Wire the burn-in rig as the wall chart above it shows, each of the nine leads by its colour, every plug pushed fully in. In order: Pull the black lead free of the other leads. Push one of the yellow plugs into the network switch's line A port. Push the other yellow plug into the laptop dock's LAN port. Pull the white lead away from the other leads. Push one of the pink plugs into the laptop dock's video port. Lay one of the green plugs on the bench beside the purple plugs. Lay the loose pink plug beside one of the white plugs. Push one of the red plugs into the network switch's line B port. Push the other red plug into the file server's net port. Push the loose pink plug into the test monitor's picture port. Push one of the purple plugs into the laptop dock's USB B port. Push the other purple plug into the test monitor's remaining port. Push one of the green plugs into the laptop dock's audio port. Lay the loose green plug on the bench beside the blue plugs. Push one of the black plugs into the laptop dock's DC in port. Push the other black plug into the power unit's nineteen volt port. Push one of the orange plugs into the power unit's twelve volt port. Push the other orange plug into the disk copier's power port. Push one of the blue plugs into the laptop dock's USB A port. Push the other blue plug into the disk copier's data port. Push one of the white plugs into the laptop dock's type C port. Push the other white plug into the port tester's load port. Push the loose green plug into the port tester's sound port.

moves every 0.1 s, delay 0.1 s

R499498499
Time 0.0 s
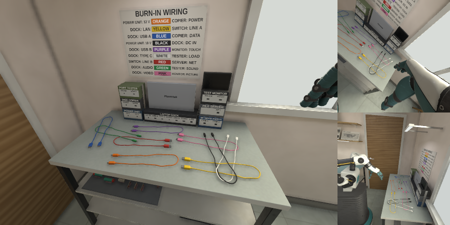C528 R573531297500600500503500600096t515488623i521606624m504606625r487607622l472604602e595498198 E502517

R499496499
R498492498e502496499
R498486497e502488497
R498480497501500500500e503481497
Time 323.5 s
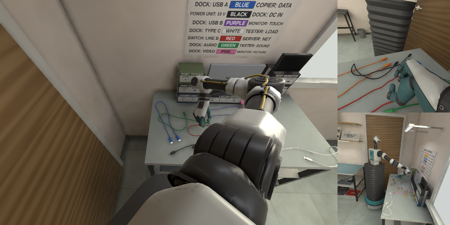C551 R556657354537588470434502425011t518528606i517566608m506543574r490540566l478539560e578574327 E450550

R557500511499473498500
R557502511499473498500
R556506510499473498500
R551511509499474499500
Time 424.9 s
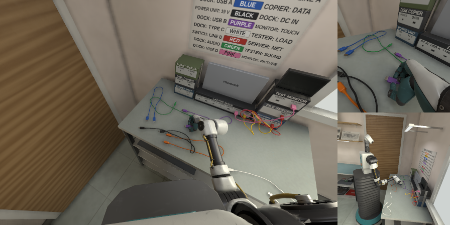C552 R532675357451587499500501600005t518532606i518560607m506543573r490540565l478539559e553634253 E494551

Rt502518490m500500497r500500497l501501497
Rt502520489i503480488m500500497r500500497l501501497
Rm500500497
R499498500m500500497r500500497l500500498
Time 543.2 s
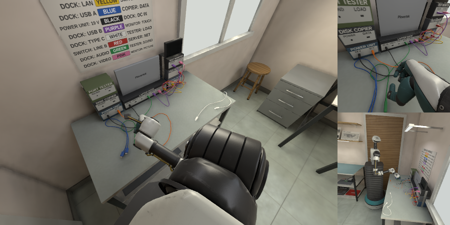C549 R459658354447585500506504600010t518529606i518565608m506543574r490540566l478539559e545633280 E444548

R518501480503484498500
R512501487502489499500
R506500493500494499500
hold
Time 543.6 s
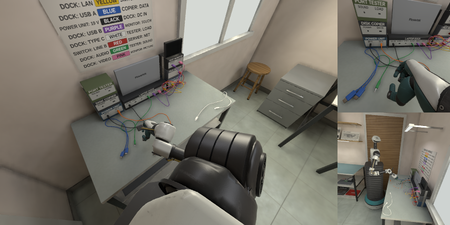C549 R468659344451587491481499598010t518529606i518565608m506543574r490540566l478539559e564624281 E444548

R499499499500500500500
hold
hold
hold
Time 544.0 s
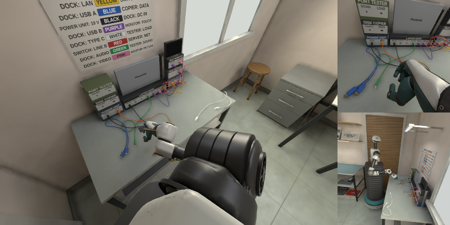C549 R469659344451587490479499598010t518529606i518565608m506543574r490540566l478539559e566623282 E444548

hold
R498499500
R497500501
hold
hold
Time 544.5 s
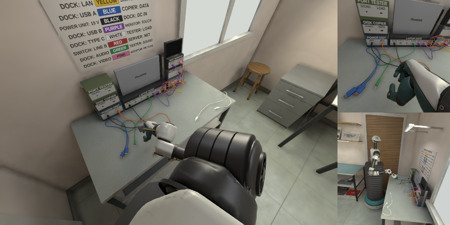C549 R468660344451587490479499598010t518529606i518565608m506543574r490540566l478539559e566623282 E444548

hold
B499499501
B496496506
B491490514
B485484523
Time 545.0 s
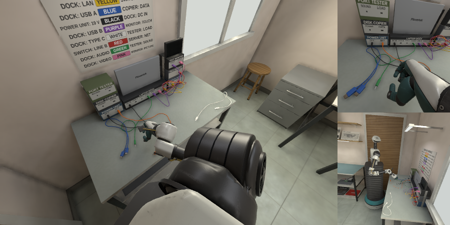C549 R469660344451587490479499598010t518529606i518565608m506543574r490540566l478539559e566623282 E444548

B479479531
B476475538
B473471542
B472469544
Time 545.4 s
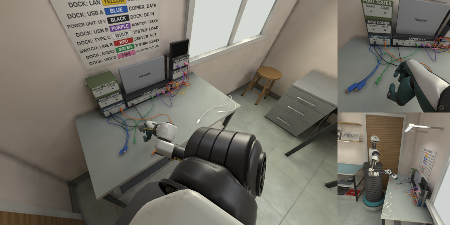C549 R469660344451587490479500598010t518529606i518565608m506543574r490540566l478539559e567623283 E444548

B472470544
B473471542
B476474538
B480479531
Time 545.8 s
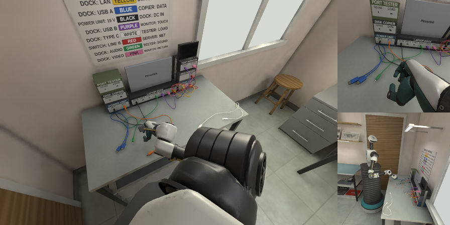C549 R468660344451587490479499598010t518529606i518565608m506543574r490540566l478539559e565623282 E444548

B485484524
B491490515
hold
R497499499
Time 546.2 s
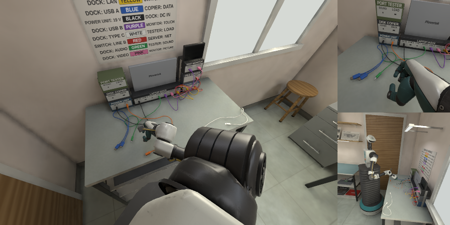C549 R467660344451587490479499598010t518529606i518565608m506543574r490540566l478539559e563624281 E444548

hold
hold
hold
hold
